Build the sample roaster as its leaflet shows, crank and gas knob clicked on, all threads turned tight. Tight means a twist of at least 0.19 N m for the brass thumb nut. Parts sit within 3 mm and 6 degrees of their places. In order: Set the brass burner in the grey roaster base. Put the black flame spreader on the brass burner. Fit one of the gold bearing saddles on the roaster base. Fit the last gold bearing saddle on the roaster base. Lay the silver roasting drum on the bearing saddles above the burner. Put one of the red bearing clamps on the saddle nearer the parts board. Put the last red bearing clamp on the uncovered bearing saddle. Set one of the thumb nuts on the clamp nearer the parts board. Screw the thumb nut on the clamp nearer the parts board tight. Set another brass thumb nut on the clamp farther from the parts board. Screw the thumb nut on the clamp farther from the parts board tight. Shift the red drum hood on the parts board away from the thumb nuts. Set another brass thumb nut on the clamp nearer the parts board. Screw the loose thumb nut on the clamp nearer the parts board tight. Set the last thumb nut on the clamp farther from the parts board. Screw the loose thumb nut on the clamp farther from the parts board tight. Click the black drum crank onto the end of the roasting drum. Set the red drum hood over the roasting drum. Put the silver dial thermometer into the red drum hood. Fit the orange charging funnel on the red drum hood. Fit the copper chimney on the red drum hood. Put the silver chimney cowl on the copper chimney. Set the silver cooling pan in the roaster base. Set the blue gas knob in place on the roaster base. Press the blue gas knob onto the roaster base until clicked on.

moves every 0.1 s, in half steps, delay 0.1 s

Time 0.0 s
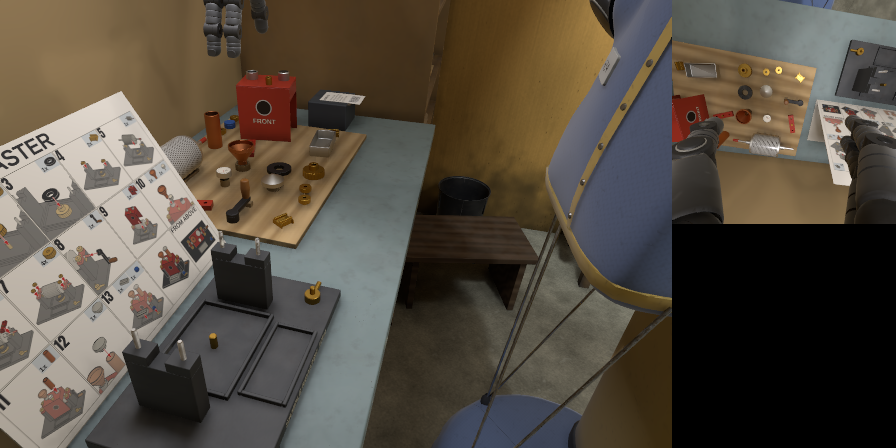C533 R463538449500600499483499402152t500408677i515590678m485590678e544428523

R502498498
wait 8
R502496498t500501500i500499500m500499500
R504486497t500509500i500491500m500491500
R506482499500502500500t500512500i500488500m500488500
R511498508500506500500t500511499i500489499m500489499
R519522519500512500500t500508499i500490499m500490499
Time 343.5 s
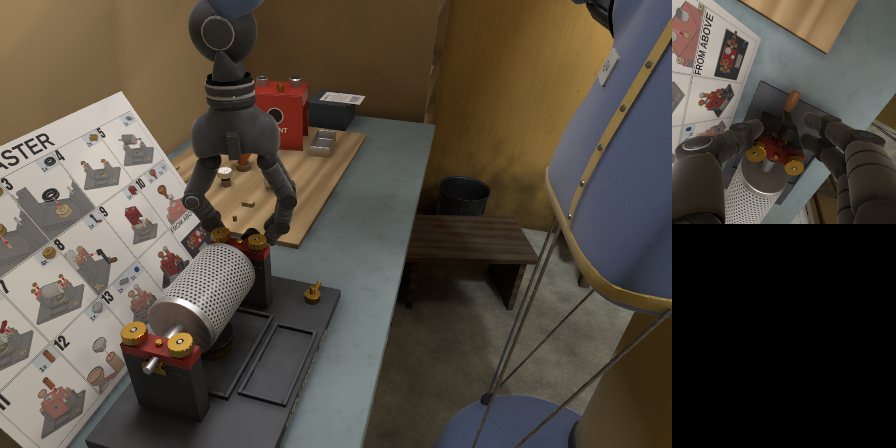C533 R470592386503600493599498513049t500462677i515533678m485533678e504457483

Rt500503500
Rt500503500
Rt500503499
hold
R501490496t500502499
R501478496
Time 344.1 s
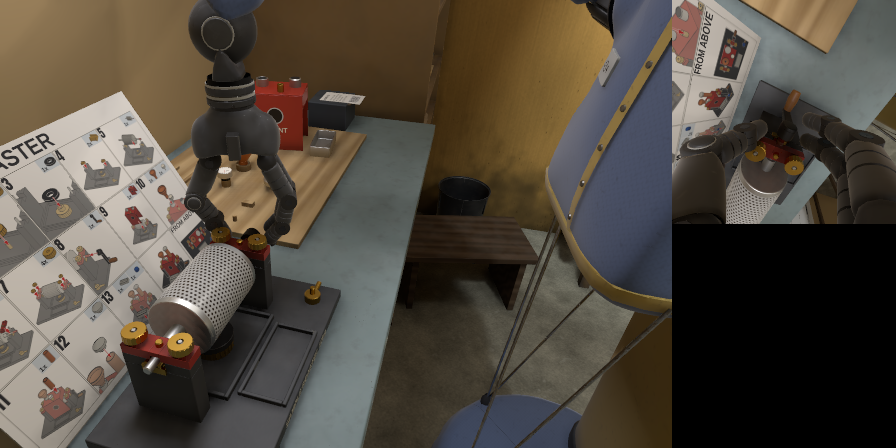C533 R471591386503600493599498513043t500467676i515533678m485533678e504457483

R502464498
R502458498t500499501
R502458498
R502462498t500499501
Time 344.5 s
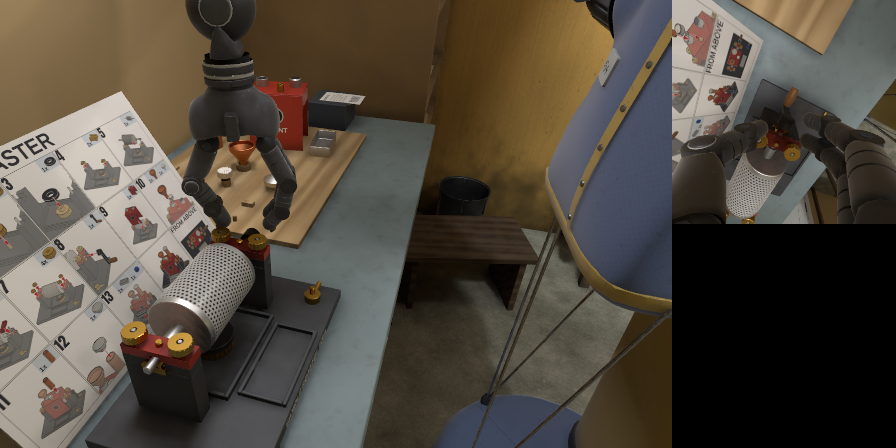C533 R471585385503600493599498513043t500467676i515533678m485533678e506454484

R502476498t500499500
hold
hold
hold
R501482506t500496500i500504500m500503500
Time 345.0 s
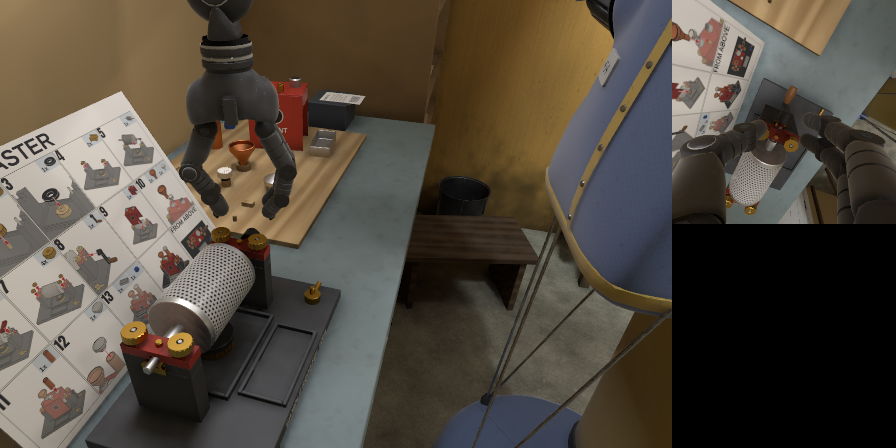C533 R471581385503600493599498513044t500466677i515533678m485533678e507451485

R501468518t500488500i500512500m500512500e516478516
R501468546500502502500t500480500i500520500m500520500
R501476573502504502500t500476500i500524500m500525500
R499484587502504500500t500474500i500526500m500526500
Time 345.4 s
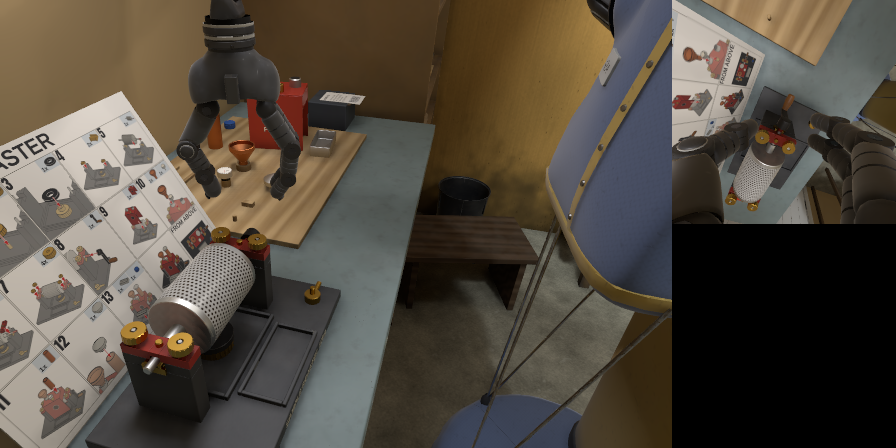C533 R470575395502600494599499512083t500446677i515552679m485552679e512447493

R497488589502504500500t500475499i500527499m500526499
R499492587t500480500i500523499m500523499e532494566
R499492587502504500500t500484499m500514499e533492562
R499494587e531498562
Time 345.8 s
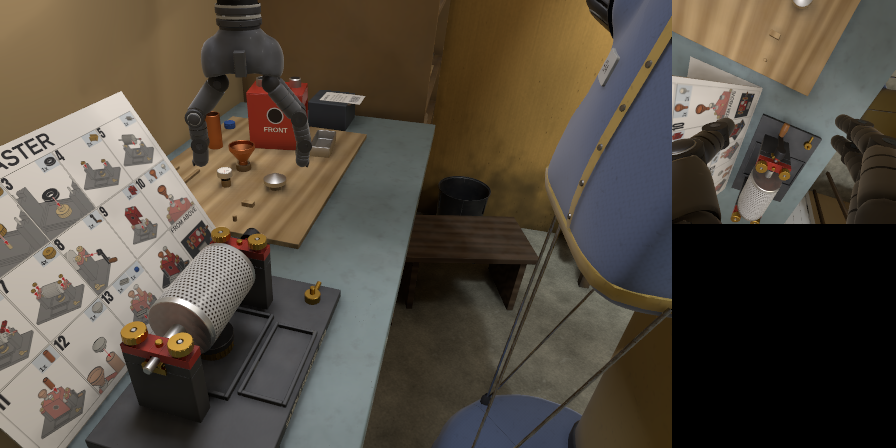C533 R470574413502600494600499510137t500420677i515580678m485580678e518446505

R499494587502504500500e533500562
R499494587502504502500t500500501
R499494589504504501500t500501500
R499494587
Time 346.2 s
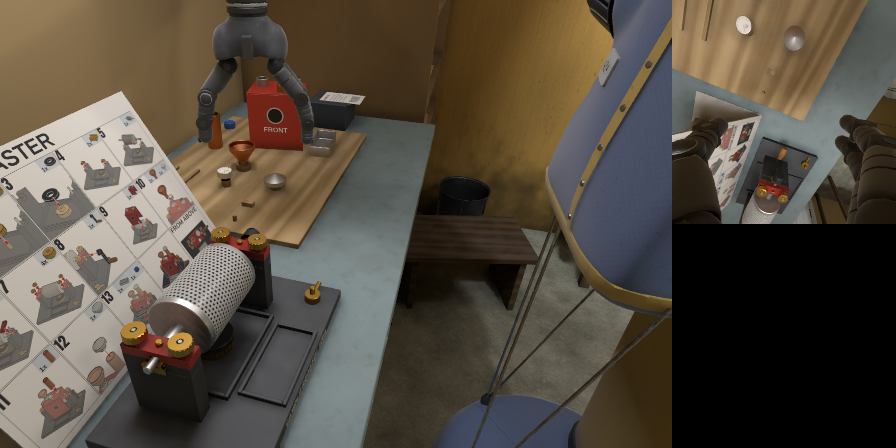C533 R469573435501600495600499506145t500415677i515583678m485582678e528445522

R497494587502504500500e536502551
R497494587502504500500
R499494587504504499500
R499496587504504501500
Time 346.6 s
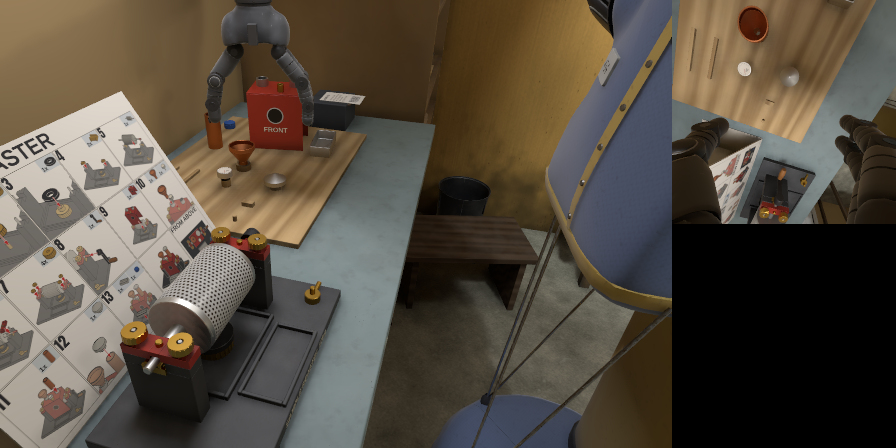C533 R468572455501600496600499504144t500416676i515583678m485582678e536446534

R499494587e535524560
R499494587502504500500e532538564
R499494589502504500500
R499494587502504500500
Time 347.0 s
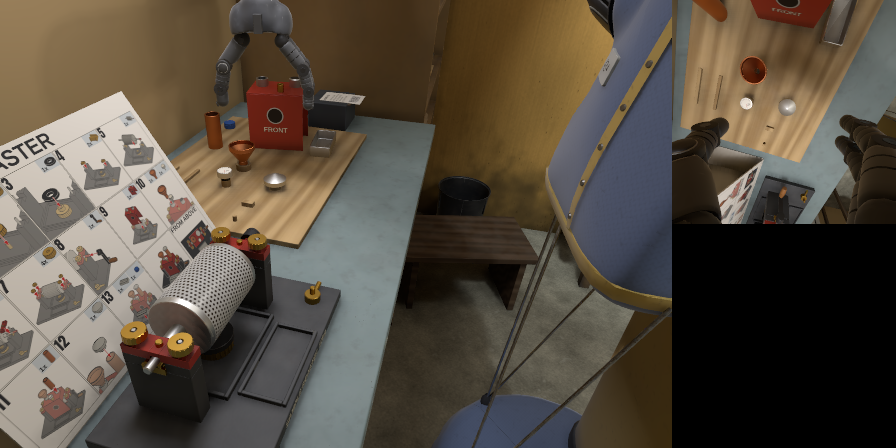C533 R467572475501600497600499501144t500416676i515583678m485582678e545451547

R499492587504504501500
R499494587504504501500e536508535
R499494587e535506531
R499494587502504500500e533510532
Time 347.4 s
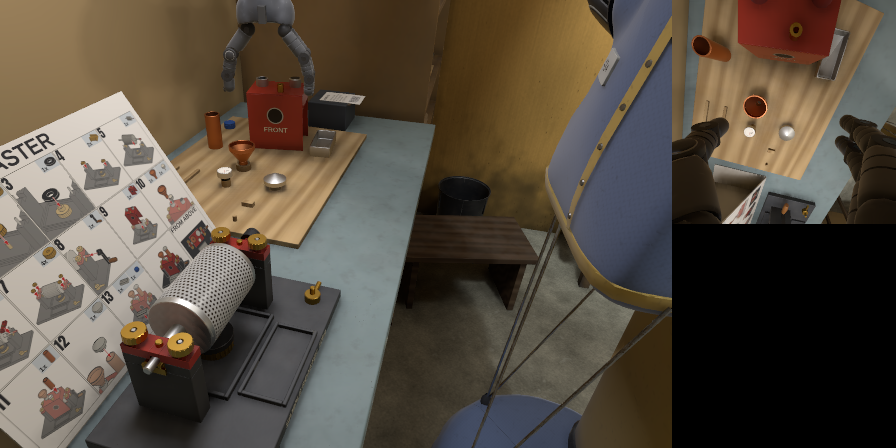C533 R467571492500600498600500499144t500416676i515583678m485582678e552453554

R499496587504504499500e531512530
R499496589504504501500e530512528
R498498585502504502500e528512524
R499502577502504502500
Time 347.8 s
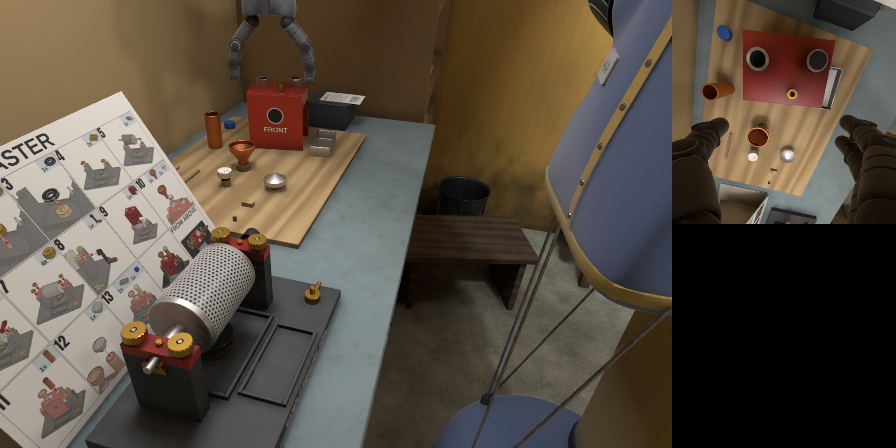C533 R466570512500600499600500496144t500416676i515583678m485582678e559454560

R499504565
R499508549504502499500
R499512533
R500516516502502502500
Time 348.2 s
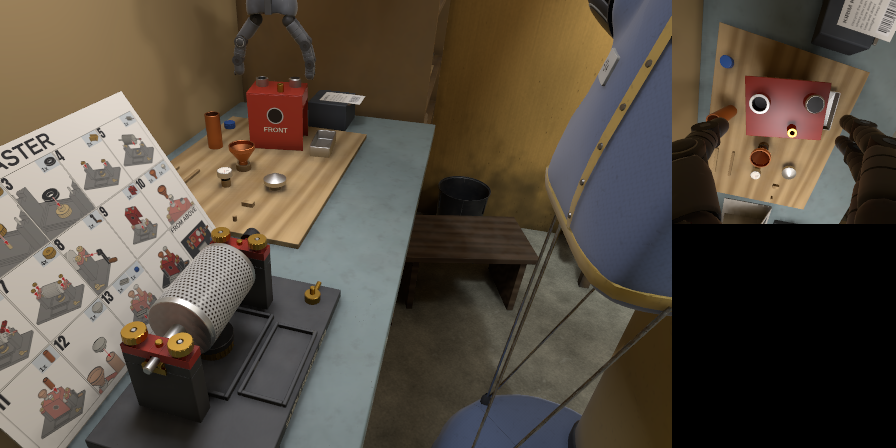C533 R465573526500600500600500494144t500416676i515583678m485582678e564457565

R501518506
R504510499
hold
R501496496
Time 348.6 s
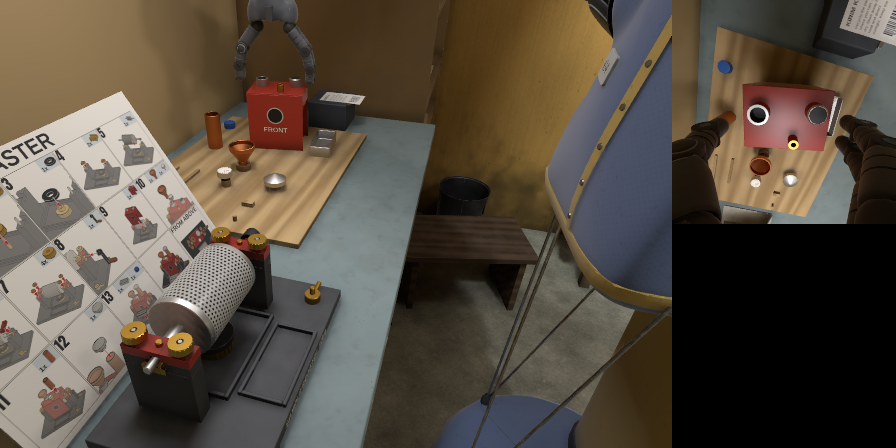C533 R465576528499600500600501494144t500416676i515583678m485582678e564459566

hold
hold
hold
R504508501
R507518503
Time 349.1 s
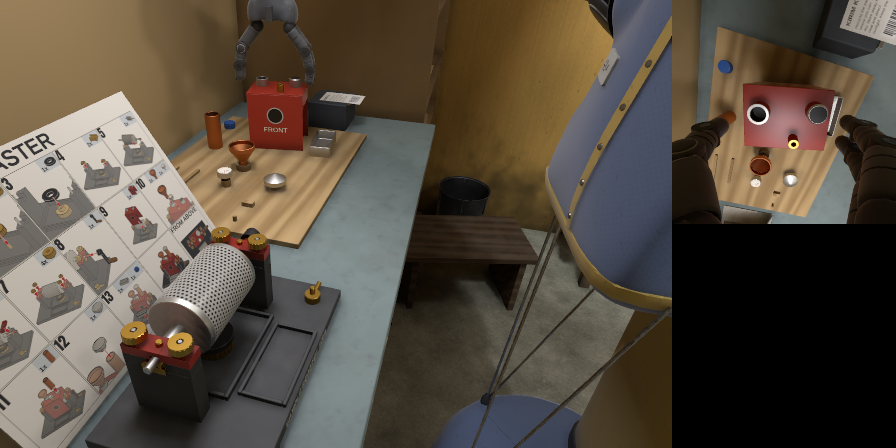C533 R465576527499600500600501494144t500416676i515583678m485582678e564460566

R506524501
R504522499e491526509
R502518498e492532511
R502514498e494532511
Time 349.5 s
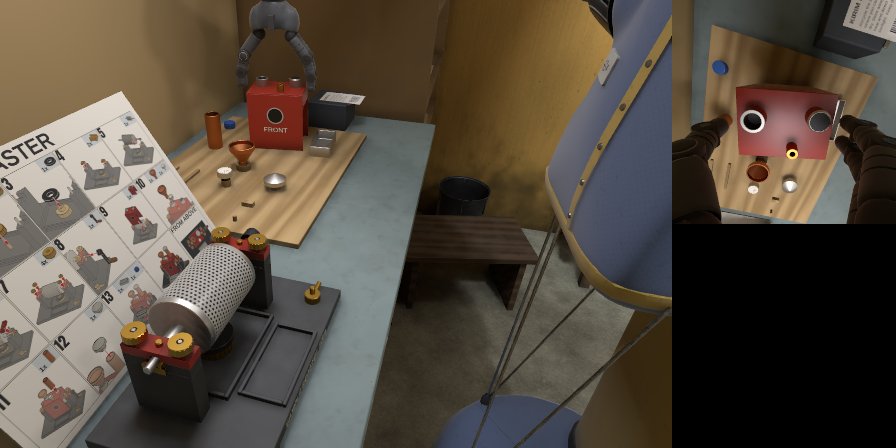C533 R466581528499600500600501494144t500416676i515583678m485582678e564463568

R502510498e495524509
R502506498
R501500496
hold
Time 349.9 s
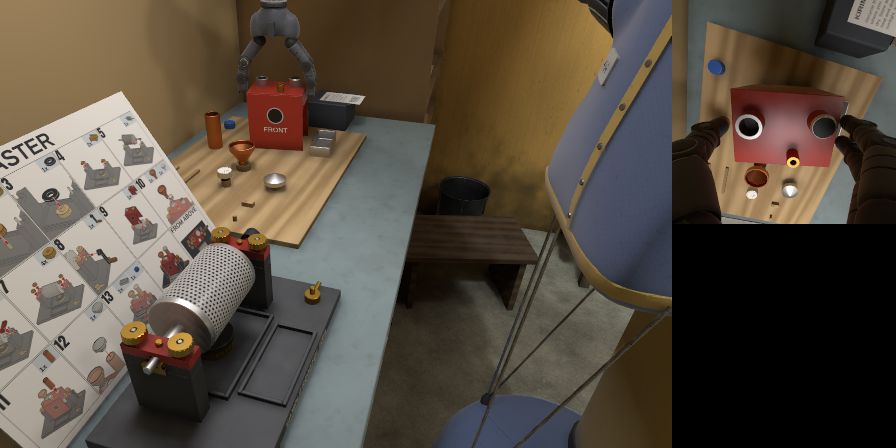C533 R466584528499600500600501494144t500416676i515583678m485582678e563467569

hold
hold
Rt500505500i500495500m500495500
hold
Rt500504500i500495500m500495500
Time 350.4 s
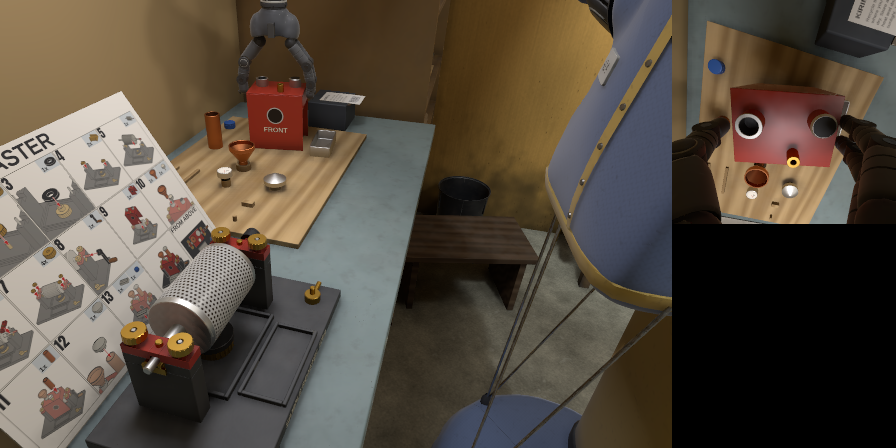C533 R466584528499600500600501494138t500419677i515580678m485579678e563467569

Rt500503500i500495500m500495500
Ri500495500m500495500
Rt500503500i500501500m500501500
Rt500501500i500502500m500502500
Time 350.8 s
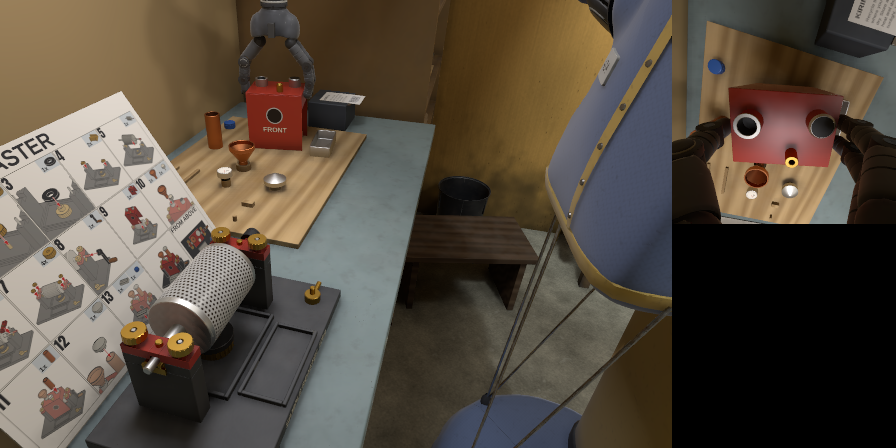C533 R466584528499600500600501494130t500422676i515575678m485575678e563467569

Rt500510502i500490501m500490501
Rt500522503i500479502m500479502
Rt500532502i500473502m500473502
Rt500532502
R502494498t500533501i500473501m500473501
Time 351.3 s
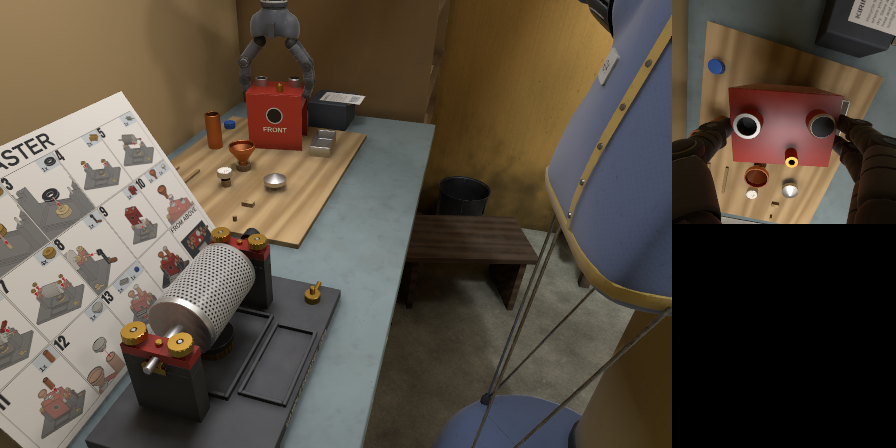C533 R466584528499600500600501494126t500425677i515573678m485573678e563467569

R502488498
R502478498
R501462496
R501448496500498500500
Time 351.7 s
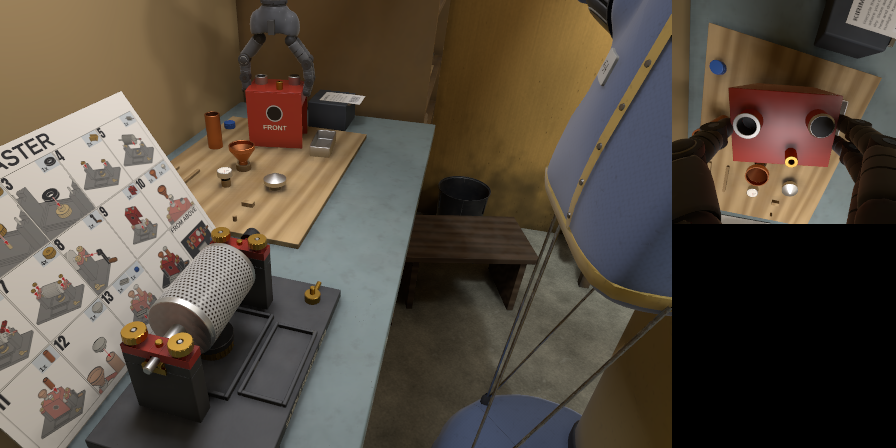C533 R466582528499600500600501494125t500425677i515573678m485572678e564466569

R502438486500496498500
R502432471500494498500e495468481
R500434447500490500500e490464475
R501440423502484500500e479466469
